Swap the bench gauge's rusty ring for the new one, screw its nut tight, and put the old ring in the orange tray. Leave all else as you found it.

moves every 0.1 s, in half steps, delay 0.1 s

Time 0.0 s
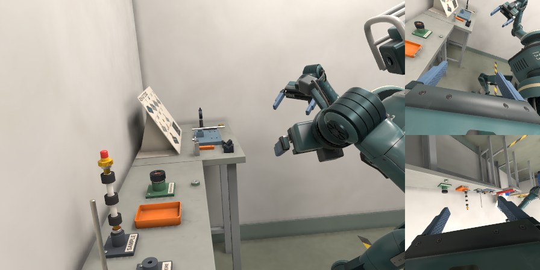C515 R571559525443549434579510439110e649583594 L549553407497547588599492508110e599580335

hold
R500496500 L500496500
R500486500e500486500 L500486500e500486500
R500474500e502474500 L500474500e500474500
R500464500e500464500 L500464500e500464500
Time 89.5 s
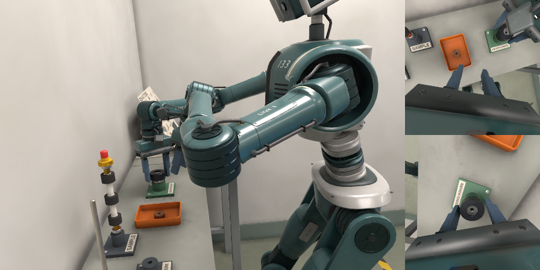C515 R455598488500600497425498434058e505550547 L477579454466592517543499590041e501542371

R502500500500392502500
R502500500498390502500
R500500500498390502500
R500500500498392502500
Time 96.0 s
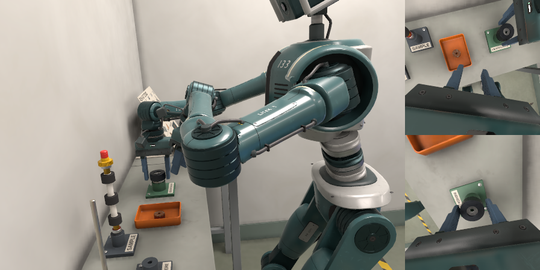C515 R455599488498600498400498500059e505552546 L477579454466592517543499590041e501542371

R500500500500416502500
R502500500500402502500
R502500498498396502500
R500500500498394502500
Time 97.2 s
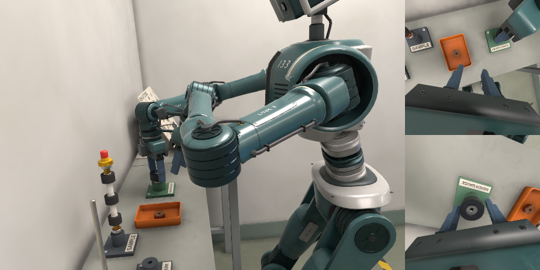C515 R456599488502600500561498421059e503544547 L477579454466592517543499590041e501542371

R500500500498394502500
R500500500498394502500
R500500502498396502500
R500500502498394502500
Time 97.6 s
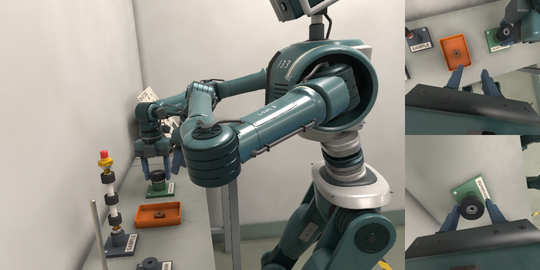C515 R456599488502600502600499490059e502542546 L477579454466592517543499590041e501542371

R498500500500394502500
R498500498500394502500
R500500498498396502500
R500500502498396502500
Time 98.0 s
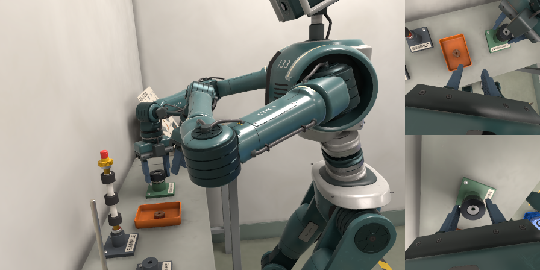C515 R455599488500600503575498566059e502540546 L477579454466592517543499590041e501542371

R500500502498394502500
R500498498500396502500
R500498498500410502500
R500500500500428500500
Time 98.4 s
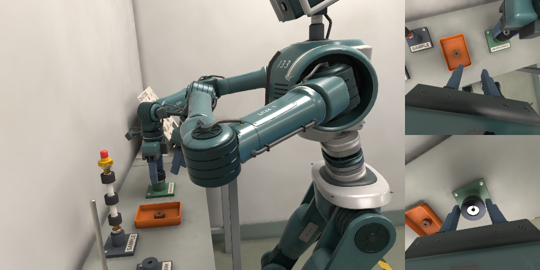C515 R455599488498600502505498600059e502539548 L477579454466592517543499590041e501542371

R500502502500458500500
hold
R500500500500498500500
R500500500500500500460
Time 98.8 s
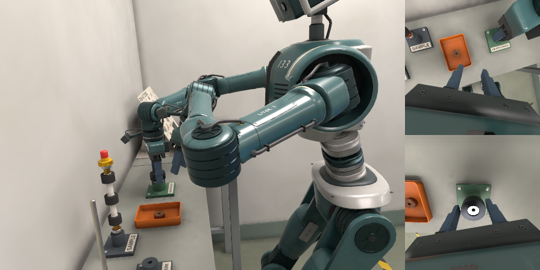C515 R455599488498600501470498595059e502538548 L477579454466592517543499590041e501542371

R500500500500500500460
R500500500500500500460
R500500496498500500460
R500500496500506500490
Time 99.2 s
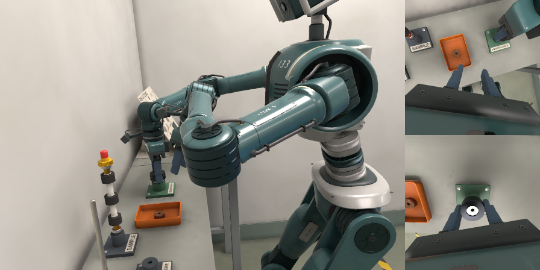C515 R455599488498600501470498595049e502538548 L477579455466592517543499590041e501542371

R500500496500530500490
R502500496500558498490
R502500496500584498500e500514494
R502500496500600498500
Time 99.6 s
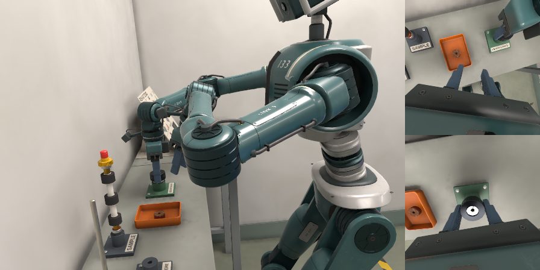C515 R455599488498600502492498600048e502538548 L477579455466592517543499590041e501542371

R502500496500604498500
R502500496500604498500
R502500496502606496500
R502500496502604496500
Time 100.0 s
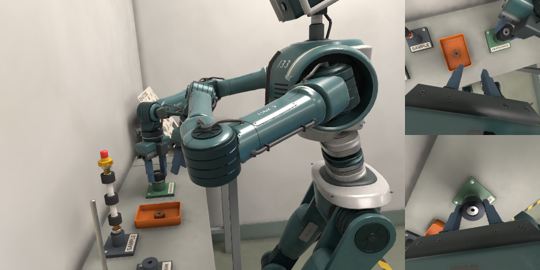C515 R455599489499600502565499576048e502541547 L477579455466592517543499590041e501542371

R502500496502606496500
R502500496502606496500
R502500496502604496500
R500500496500606494500
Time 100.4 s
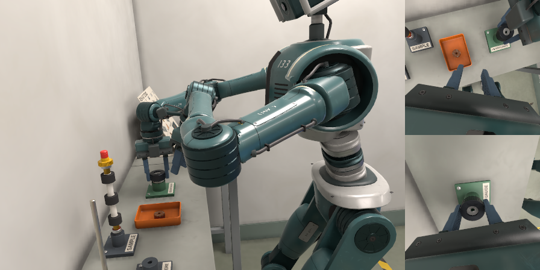C515 R455599488500600502600500497048e503543547 L477579454466592517543499590041e501542371

R500500496500606494500
R500500496500606494500
R500500496498606496500
R500500496498606496500
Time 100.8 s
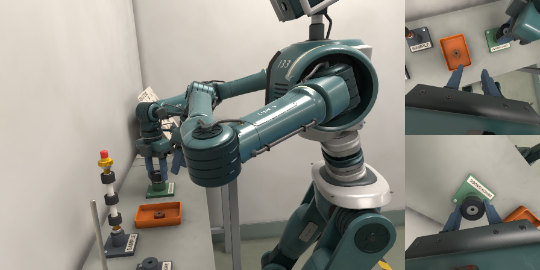C515 R455599488501600501574500433048e503544547 L477579454466592517543499590041e501542371

R500500496498606496500
R500500496498606496500
R500500496498604498500e508522502
R500500496498604498500
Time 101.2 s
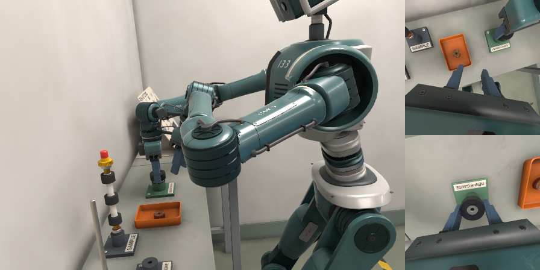C515 R455599488501600500502500400048e503546547 L477579454466592517543499590041e501542371

R500500496498598498500
R500500496498588498500
R500500496498576500500
R500500496498564500500
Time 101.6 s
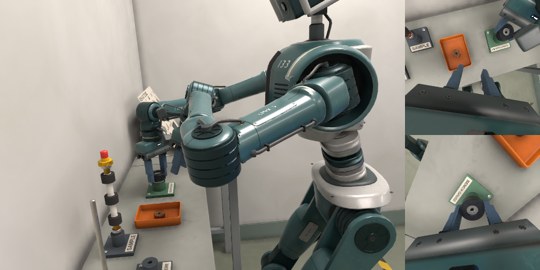C515 R455599488501600499434500425048e504550547 L477579455466592517543499590041e501542371

R498500496498548500500
R498500496498534500500
R498500496498518500500
hold
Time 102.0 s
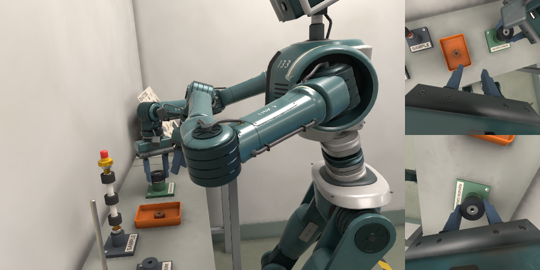C515 R455599488500600498411499455048e505551547 L477579454466592517543499590041e501542371

R498500496498502502500
hold
hold
R498500496500514502500
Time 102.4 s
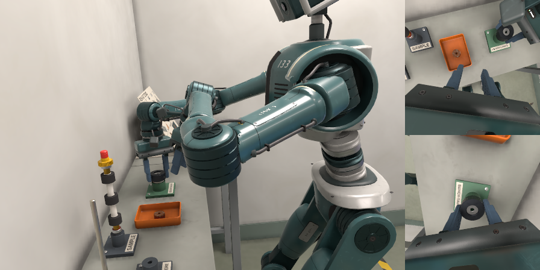C515 R455599488500600498410499457048e505551547 L477579454466592517543499590041e501542371

R498500496500528502500
R498500496498530502500
R498500496498528500500
R498500496498526500500
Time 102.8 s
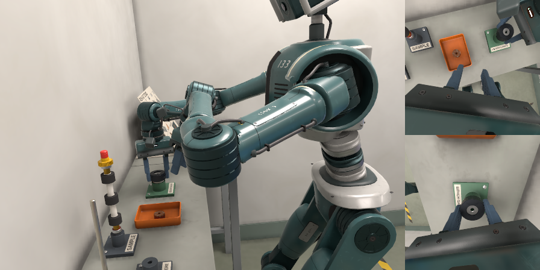C515 R456599488499600499403499476048e505552546 L477579454466592517543499590041e501542371

R498500496498524502500
hold
hold
hold
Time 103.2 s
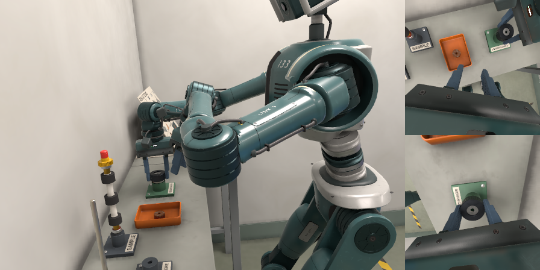C515 R456599488499600499401499485048e505552547 L477579454466592517543499590041e501542371

R498500498500504500514
hold
hold
hold
R500492500498502500503
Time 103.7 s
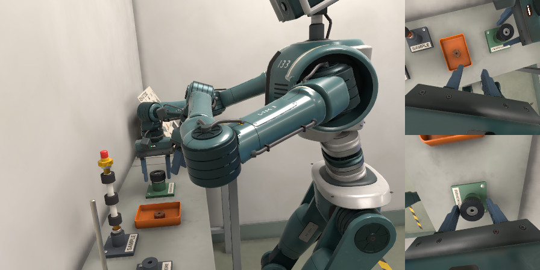C515 R455599488499600499401499486062e505552546 L477579454466592517543499590041e501542371

R500480500
R502464504500498504506
R506448508500496508500
R513446519499494514503
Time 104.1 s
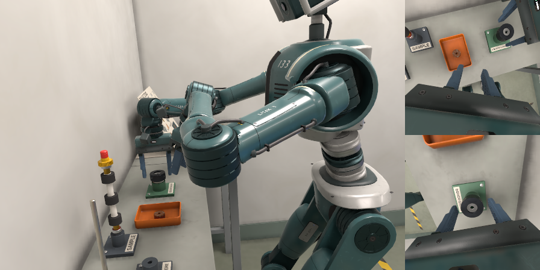C515 R455595488498600498401497486071e505551547 L477579454466592517543499590041e501542371

R521452529497490522500
R524456535497488528503
R526458535497488530500
R524462531497488526500
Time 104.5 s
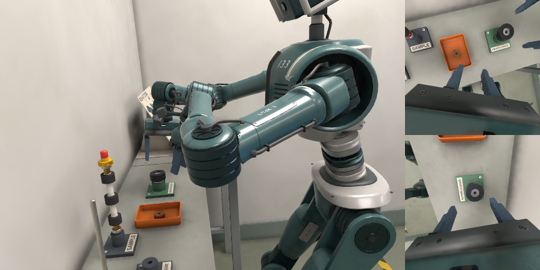C515 R460582495479598495405478478077e510548563 L477579454466592517543499590041e501542371

R523466527497488522500
R517472523497492518500
R511482517497494512500
R506490508500496506503
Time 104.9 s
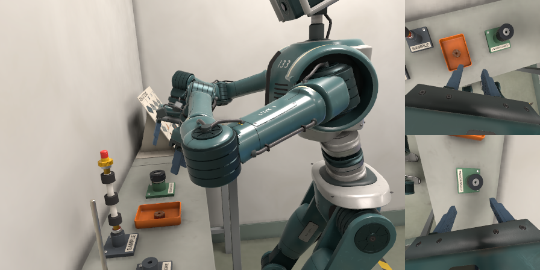C515 R464576500465593490411464473077e515547571 L477579454466592517543499590041e501542371

hold
R500500500
hold
hold
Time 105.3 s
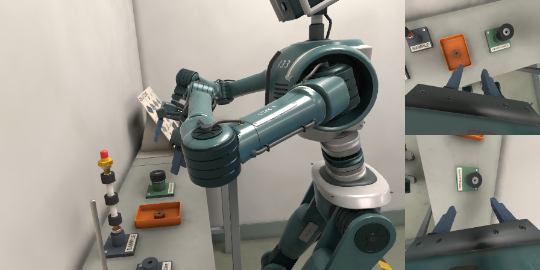C515 R465575501463592489412461471080e516547573 L477579454466592517543499590041e501542371

hold
hold
hold
hold
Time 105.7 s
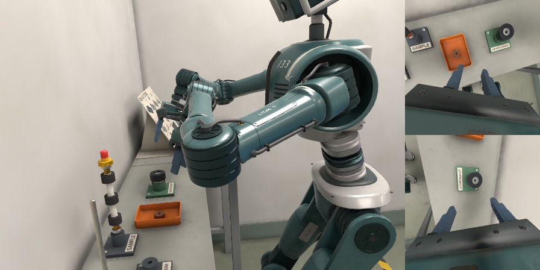C515 R465575501463592489412462471080e516547573 L477579454466592517543499590041e501542371

hold
hold
hold
hold
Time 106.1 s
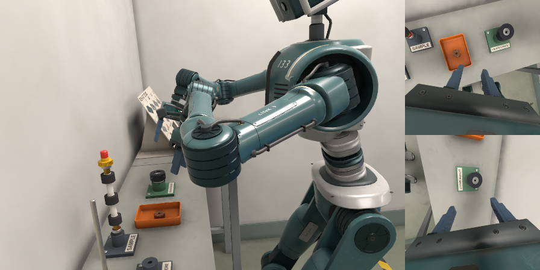C515 R465575501463592489412462471080e516547573 L477579454466592517543499590041e501542371

done
